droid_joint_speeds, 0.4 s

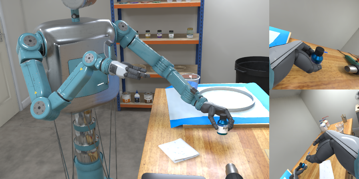R joints 42 10 -45 123 -3 -72 115, 509 43 320, 46 85 -26, 88 -47 1, 29, tips 15 17 124, 15 77 125, 6 43 74. L joints 42 35 -47 67 -11 -25 141, 694 300 71, 72 -54 -43, -60 -80 0, 34, tips 16 -21 124, 20 -70 125, 3 -71 125. Torso joints 396. Camera 1312 -589 660, -75 54 -37, 60 80 -4

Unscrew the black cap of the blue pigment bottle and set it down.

[0.00, 0.00, 0.00, 0.00, 0.00, 0.00, 0.00, 0.70, 0.000, 0.000, 0.000, 0.000, 0.000, 0.000, 0.000, 0.000, 0.000, 0.31, 0.49, -0.34, 0.86, 0.69, -0.40, -0.26, 0.80, 0.000, 0.000, 0.000, 0.000, 0.000, 0.000, 0.000, 0.000, 0.000, 0.000]
